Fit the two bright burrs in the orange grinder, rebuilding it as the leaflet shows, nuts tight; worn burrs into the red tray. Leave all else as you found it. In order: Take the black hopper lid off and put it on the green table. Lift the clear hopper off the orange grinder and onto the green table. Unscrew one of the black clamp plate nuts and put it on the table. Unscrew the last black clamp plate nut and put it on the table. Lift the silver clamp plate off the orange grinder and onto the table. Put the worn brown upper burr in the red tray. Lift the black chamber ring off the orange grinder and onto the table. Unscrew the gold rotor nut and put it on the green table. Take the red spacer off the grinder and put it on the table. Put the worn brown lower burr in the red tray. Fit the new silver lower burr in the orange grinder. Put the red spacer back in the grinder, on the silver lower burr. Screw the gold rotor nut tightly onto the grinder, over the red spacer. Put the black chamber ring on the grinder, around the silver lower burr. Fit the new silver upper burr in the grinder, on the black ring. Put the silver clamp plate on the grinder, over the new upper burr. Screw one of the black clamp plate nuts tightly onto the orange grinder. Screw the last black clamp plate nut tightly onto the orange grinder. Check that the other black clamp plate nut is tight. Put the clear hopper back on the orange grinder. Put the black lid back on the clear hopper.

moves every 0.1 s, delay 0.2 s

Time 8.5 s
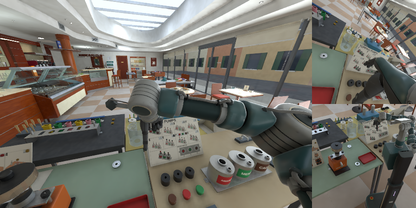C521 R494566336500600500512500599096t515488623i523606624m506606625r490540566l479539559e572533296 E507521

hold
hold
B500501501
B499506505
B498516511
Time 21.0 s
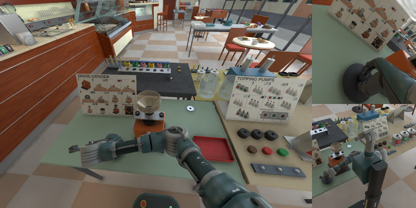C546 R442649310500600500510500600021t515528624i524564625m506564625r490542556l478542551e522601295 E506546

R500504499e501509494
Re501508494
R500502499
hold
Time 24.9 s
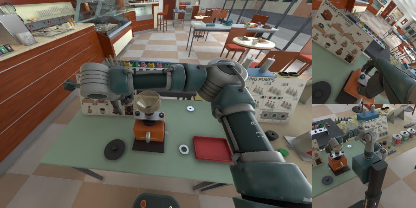C546 R467580331500600495509505599042t515518624i524575626m506575625r490540566l478539560e549535310 E506546

R539488533497500500500
R539496533
R535501530498500500500
R529504525
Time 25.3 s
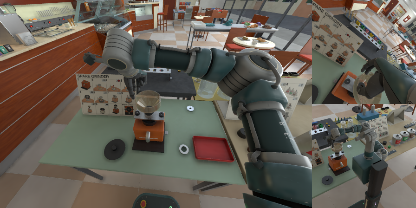C546 R482572344500600490509510599042t515518624i524575626m506575625r490540566l478539560e562535308 E506546

R519505517
R511504510500500500500e508502498
R504502503
hold
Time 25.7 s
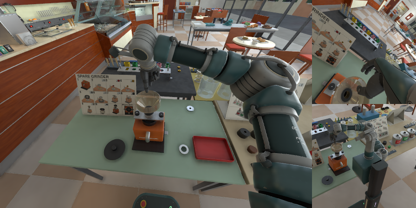C546 R493574353499599489509511599042t515518624i524575626m506575625r490540566l478539560e569537306 E506546

hold
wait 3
R498500499
R497500499
hold
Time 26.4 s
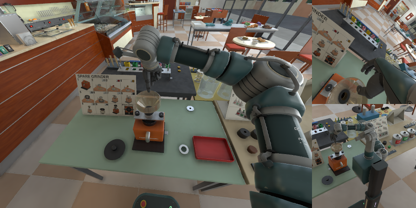C546 R494574354499599489509511599042t515518624i524575626m506575625r490540566l478539560e569537306 E506546

hold
hold
R499500499t500504500i500495500m500496500
R500502498t500505500i500494500
R500505498m500496500
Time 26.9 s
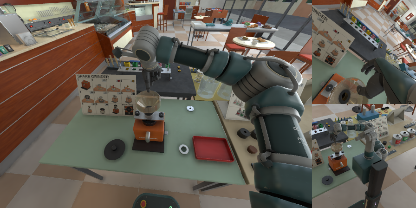C546 R494574354499599489509511599041t515519624i524574626m506575625r490540566l478539560e569537306 E506546

R500506499t500504500m500496500
R499506499i499498500m500499500
R498505499t502516496i499491498m500493498r500500498l501500498
R498505499t500501500i500499500m500499500r500500501l501500500
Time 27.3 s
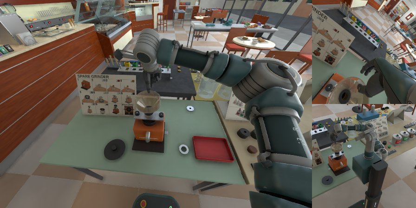C546 R494576354499599489509511599030t515524624i524569626m506570625r490540566l478539560e569538306 E506546

R499505499t501512497i499495498m500494498r500500499l500500499
R499505499t499493502i500505501m500502501r500500501l500500501
R499505499
R499505499r500500501
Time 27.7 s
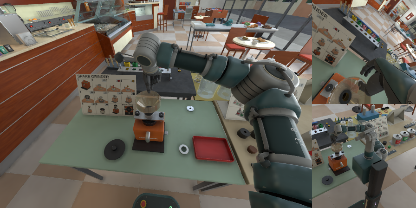C546 R494579354499599489509511599017t516533623i523564624m506565624r490540565l479539559e570540306 E506546

R499505499
R499505499
R499505499
R499505499
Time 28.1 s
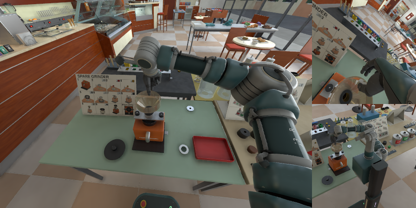C546 R494581354499599489509511599028t515525624i523568625m506568625r490540566l479539560e570541306 E506546

R499505499
R499504499
hold
hold
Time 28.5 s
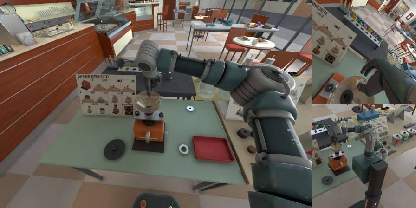C546 R494583354499599489509511599028t515525624i523568625m506568625r490540566l479539560e570542307 E506546

hold
Rt500505500i500495500m500496500
Rt500506500
Ri500495500m500496500
Rt500505500i500494500m500496500
Rt500504500i500495500m500496500
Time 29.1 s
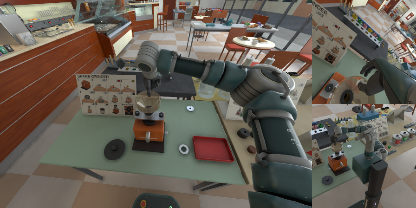C546 R494583354499599489509511599020t515530624i523564626m506565625r490540566l479539560e570542307 E506546

Rt500504500i500494500m500496500
Rt500505500i500494500m500496500
Rt500505500i500494500m500496500
Rt500505500i500494500m500496500
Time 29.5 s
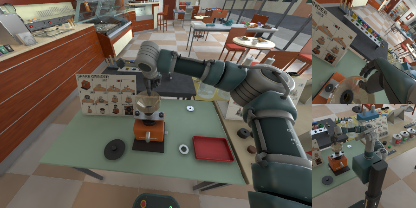C546 R494583354499599489509511599010t515534625i523558626m506561625r490540566l479539560e570542307 E506546

Rt500503500i500495500m500496501
Rt500499499i500498499m500496500
Rm500495500
Rt501508498i499494498m500498499
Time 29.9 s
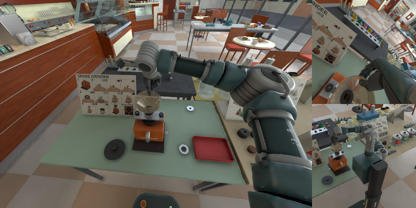C546 R494583354499599489509511599002t515538625i524553626m506556626r490540566l479539560e570542307 E506546

Rt503527490i497489496m500491495r500500498l500501498
Rt506542479i495482492m499485490r500500497l501500497
R499500498t507546472i493478488m498483488
R499497499t507544473m498483489r500500497l501501497
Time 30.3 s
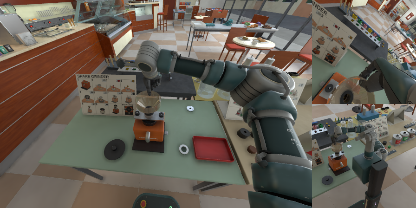C546 R494583354499599489509511599000t515539624i523550626m506552624r490540565l479539559e570542307 E506546

R499488499i493477488r500500497l501500497
R499478499
R500469499r500500497l500500498e499483497
R505469500
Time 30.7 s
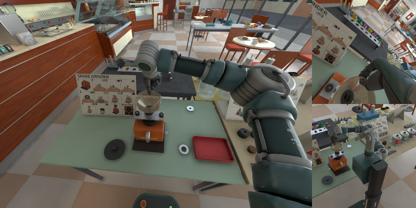C546 R494580354499599489509511599000t515540624i524550626m506552624r490540561l479540555e570540306 E506546

R513479501r500501497l500500498
R524494502
R535507504l500501498
R544515504
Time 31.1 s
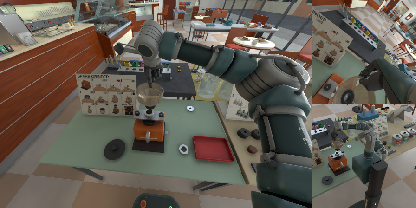C546 R498571354499599489509511599000t515540624i524551626m506552624r490540558l479540553e574536304 E506546

R548519505r500501499e539514482
R548522504499500500500
R547524505
R546527505r499501499l500501499
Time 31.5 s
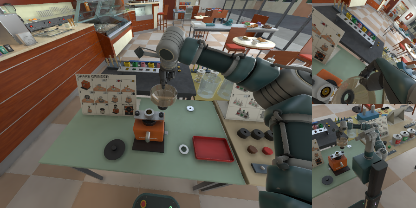C546 R516577356499599489509511599000t515540624i524550626m506552624r490541557l478541551e588542297 E506546

R546527505
R546528504e528515476
R546528504e527515475
R545527505e523515477
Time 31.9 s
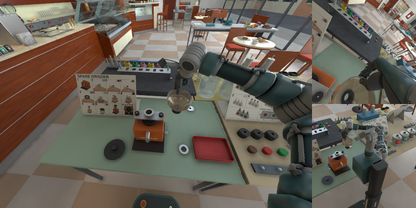C546 R536588359499599488509512599000t515540624i524550626m506552624r490542556l478542551e601549288 E506546

R545527505e521514478
R546529505e519512477
R546528505
R546526505
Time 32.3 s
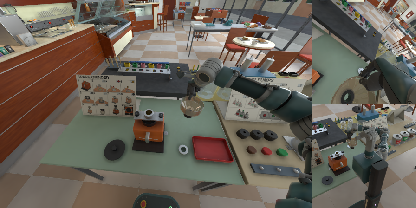C546 R555601361499599488509512599000t515540624i524550626m506552624r490542556l478542551e609555279 E506546

R545527504
R545528504
R545528505
R540529504
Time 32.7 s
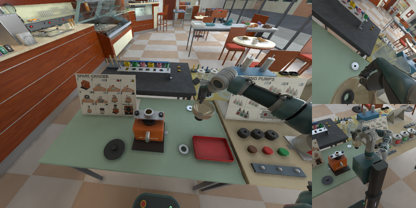C546 R574612363499599488509512599000t515540624i524550626m506552624r490542556l478542551e614559272 E506546

R529530503501501501500e503507493
R516529501
R507523500500500500500
R501516499
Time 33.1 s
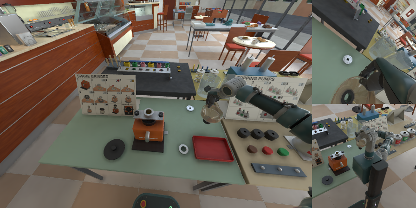C546 R589625365498599489510511599000t515540624i524550626m506552624r490542556l478542551e615563269 E506546

hold
hold
hold
R499499499
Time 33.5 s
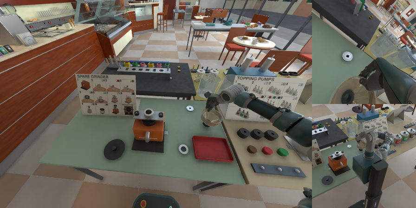C546 R590631365499599488509512599000t515540624i524550626m506552624r490542556l478542551e615564269 E506546

hold
R498500499
R498501499500500499500
R498503499
R498503499
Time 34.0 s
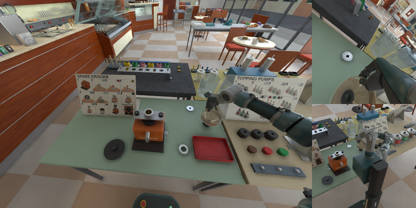C546 R590631365499599489509511599000t515540624i524550626m506552624r490542556l478542551e615565269 E506546

R498503499
R498503499499500499500
R498502499
R498501499
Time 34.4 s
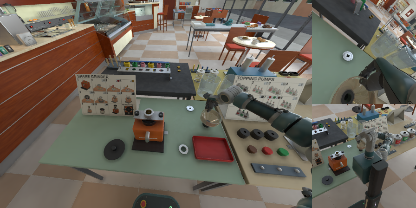C546 R590632365500599489510511599000t515540624i524550626m506552624r490542556l478542551e614565269 E506546

R499501499
hold
R499498499
hold
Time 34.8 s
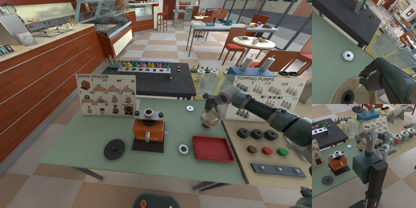C546 R590633365500599488510512599000t515540624i524550626m506552624r490542556l478542551e614566270 E506546

hold
hold
hold
R499499499
Rt505530485i495484493m499488493
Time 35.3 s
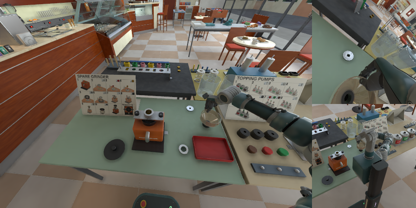C546 R590633365500599488510512599000t515540624i524551626m506552624r490542556l478542551e614565270 E506546

Rt501508498i499496499m500497499
Rt500499500i500501500m500501500
Rt500499500i499502500m501501500
Rt500499499i500503500m500502500
Rt500499499i500505501m500503500
Rt500496499i501512499m500507500r500499502l500499501
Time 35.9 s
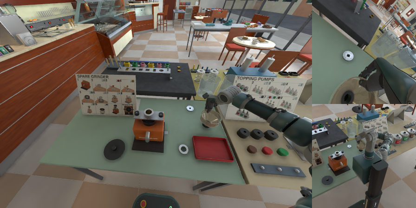C546 R590633365500599488510512599001t514536625i523551626m506553624r490542556l478542551e614565270 E506546

R499500499501500500500t501490499i500519498m500513500r501497503l501498505
Rt501488500i500517498m500514501r500499506l500499504
Rt500492500i500510500m500509501r500499504l501498504
Rm500503501r500500503l500499504
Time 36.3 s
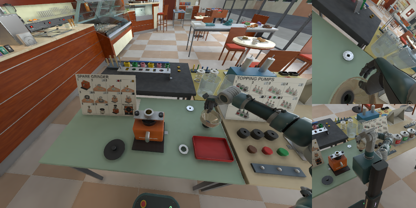C546 R590633365500599488510511599023t515528624i524566624m506565624r490540559l478540554e614566270 E506546

R499499499r500500502l501499504
R499498499t500501500i500499500r500500502l500501503
R499493499r500500502l501500502
R499488499r500500502
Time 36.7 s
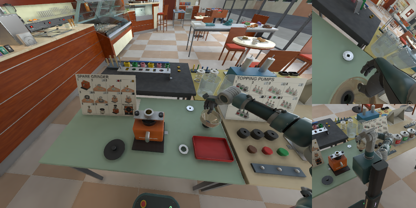C546 R590633365500599489510511599029t515525624i524569625m506568625r490540563l479539558e614566270 E506546

R499484499r500500502
R499484499r500500502
R499485499
R499488499
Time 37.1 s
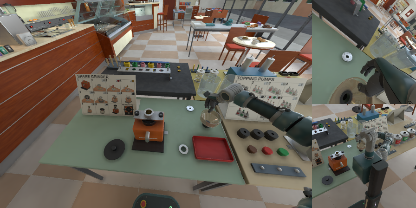C546 R590628365500599489510511599028t515526624i524569625m506568625r490540565l479539560e615564269 E506546

hold
R498497499
hold
hold
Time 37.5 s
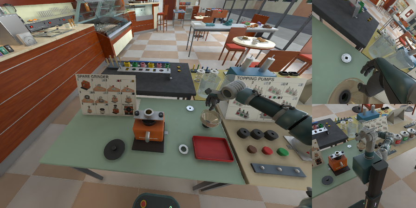C546 R590625365500599489510511599028t515526624i524569625m506568625r490540566l479539560e615563269 E506546

Rt500499500
Rt500494502i499507502m499495497
Rt500482502i497520502m499482483
Rt500470501i496531500m499476465
Rt501469498i495529497m500482456
Rt500478497i494518496m501494470
Rm501499486
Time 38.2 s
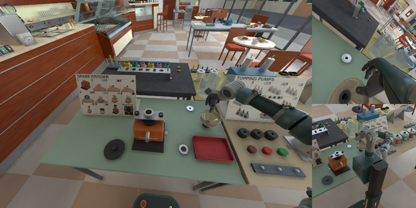C546 R590625365500599489510511599052t515504626i521594627m505546600r490540566l479539560e615563269 E506546

Rm501500494
hold
R497497498500501499500t500508501i499496501m500500497
R490491496500503499500t500514501i500491501
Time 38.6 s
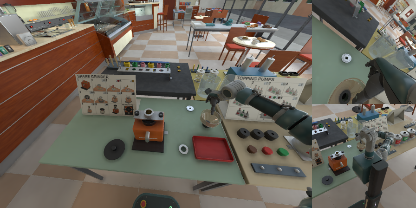C546 R590625365500599489510511599071t515488623i515605624m506543576r490540566l479539560e615563269 E506546

R480484493501507499500t500516501i500489501
R466481488501512499500t500513500i500487500
R456481484501518498500t500513500i500487500
R450481482501522497500t500514500i500487500e488495520
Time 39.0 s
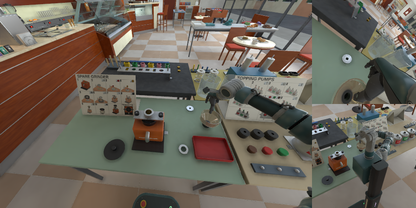C546 R585621363500599489517510598052t515502624i515595625m506543574r490540566l479539560e615562269 E506546

R449481482502525497500t500514500i500487500e483494526
R448482481502527497500t500506500e477495532
R448483481502529498500t501512498i501487499m500500498r500500499l500500499e471495537
R448482481502530498500t500499500i500498500m500501500r500501500l500501500
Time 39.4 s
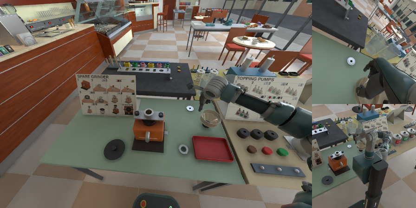C546 R565614357500600492547507588028t515518624i515579625m506543574r490540566l479539560e609560279 E506546

R448482481501530498500t500501500i500498500m500500501l500501500e457488542
R447481481501530498500t501512498i501486497m500500499r500500499l500500499
R448482481501530498500t500499500i500501500m500499500r500499500l500499500
R448483481501529498500t500498501i500502501
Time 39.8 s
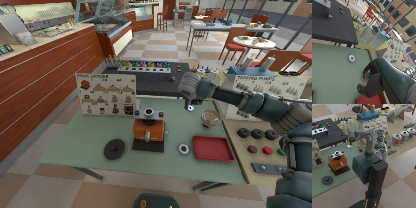C546 R544606349500600496579503562022t515521624i515573625m506544574r490541566l479540559e593556295 E506546

R449482481501527498500m500500501r500500501l500500501e445446525
R451481481502524499500e444446518
R454485482501521500500e451462511
R462494486500516500500e458475507
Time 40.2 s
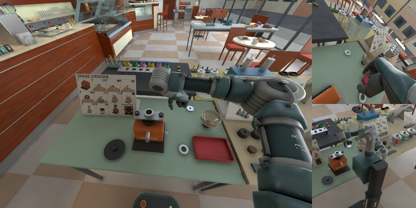C546 R524599342501600499596500527022t515521625i516573626m506543574r490540566l479539560e571540306 E506546

R473502490500510500500e468483504
R484509494500505500500i499499500e480490502
R492512497500503501500e487494501
R497508498e494497500
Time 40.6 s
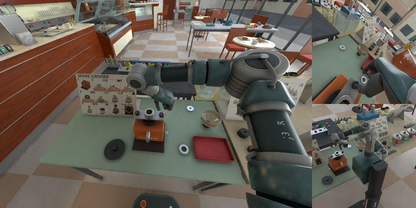C546 R511597338501600500600499508022t515521625i516573626m506543574r490540566l478539560e558532308 E506546

hold
hold
hold
R499500499
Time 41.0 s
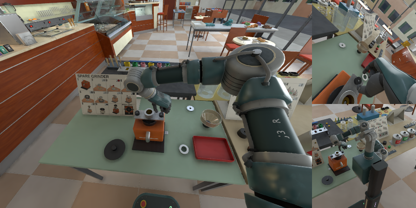C546 R509600337500600500600500506022t515521625i515572626m506543574r490540566l478539560e557531308 E506546

R499503499e497498500
R499505499e495496500
R498505499499499499500e494495500
R498505499e495494499
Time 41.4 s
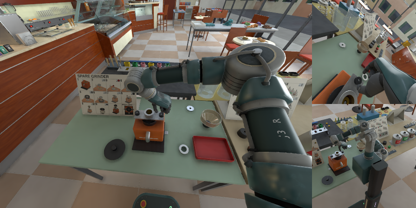C546 R509601337500600500600500506022t515521625i515572626m506543574r490540566l478539560e556530308 E506546

R499506499500500500500e495495499
R500506499e496496499
R500505499e496495499
R499505499e495497500
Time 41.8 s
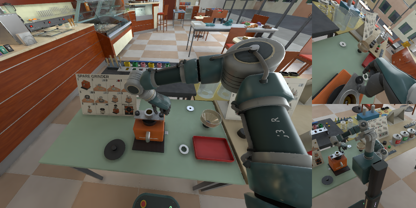C546 R509603337500600500600500506022t515521625i515572626m506543574r490540566l478539560e554528307 E506546

R499505499e496500501
R499506499
R499505499
R499505499
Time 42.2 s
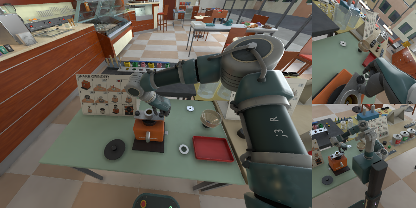C546 R509606337500600500600500506022t515521625i515572626m506543574r490540566l478539560e553527307 E506546

hold
hold
hold
Rt500505500i500495500
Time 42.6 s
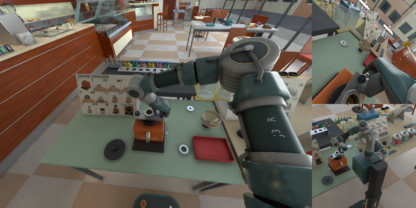C546 R509607337500600500600500506022t515521625i515572626m506543574r490540566l478539560e553528308 E506546

Rt500511500i501489500
Rt500504499i500496499
Rt501515496i502485496m500500498r500500498l501500498
Rt503527490i504475490m500500497r500500497l501500497
Rt504538483i506465483
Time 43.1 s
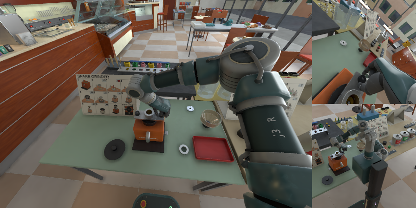C546 R509607337500600500600500506011t515528624i515565625m506543574r490540566l479539560e553528307 E506546

R500499499500497500500i506466483m500500497r500500497l501500497
R500499499500486500500t505537483m500500497r500500497
R500499499500473500500m500500497l500500498
R500500499500458500500m500500497r500500497l500500498e519488492
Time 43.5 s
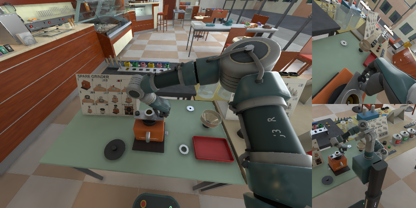C546 R509607337500600500599500514008t515530624i516563625m506543570r490540562l479539556e554528307 E506546

R501500499500448500500
R501500499500443500500m500500497r500501497l500501498e537488486
R501500500500442501500
R501500500500441501500m500500497l500501498e549496480
